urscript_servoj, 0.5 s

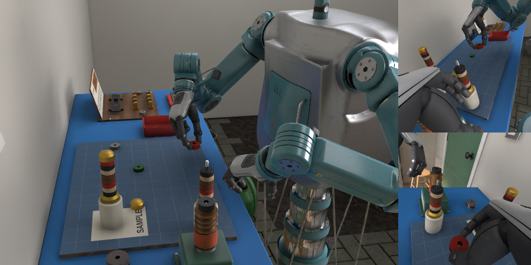R joints 39 21 -35 123 51 -88 36, 396 -17 178, -24 35 -91, 84 55 -1, 16, tips 15 25 124, 15 66 125, 7 45 63. L joints 26 60 -11 113 102 -84 -13, 366 261 187, -34 -25 -91, -59 81 0, 53, tips 15 -13 124, 24 -80 126, 6 -81 125. Torso joints 355. Base. Camera 784 953 696, -35 -84 -42, -93 38 1
servoj([0.6761, 0.3651, -0.6088, 2.1536, 0.8878, -1.5438, 0.6240]) # right
rq_move(214) # right
set_thumb([0.015, 0.025, 0.124]) # right
set_index([0.015, 0.066, 0.125]) # right
set_middle([0.007, 0.045, 0.063]) # right
servoj([0.4510, 1.0438, -0.1919, 1.9711, 1.7858, -1.4712, -0.2327]) # left
rq_move(116) # left
set_thumb([0.015, -0.013, 0.124]) # left
set_index([0.024, -0.080, 0.126]) # left
set_middle([0.006, -0.081, 0.125]) # left
set_torso([0.355])
set_base([0.000, 0.000, 0.0000])

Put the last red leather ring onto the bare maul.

servoj([1.0135, 0.1373, -0.8556, 1.8340, 0.8841, -1.4561, 0.7527]) # right
rq_move(254) # right
set_thumb([0.016, 0.041, 0.120]) # right
set_index([0.018, 0.051, 0.121]) # right
set_middle([0.007, 0.044, 0.064]) # right
servoj([0.4485, 1.0436, -0.1910, 1.9711, 1.7861, -1.4696, -0.2338]) # left
rq_move(114) # left
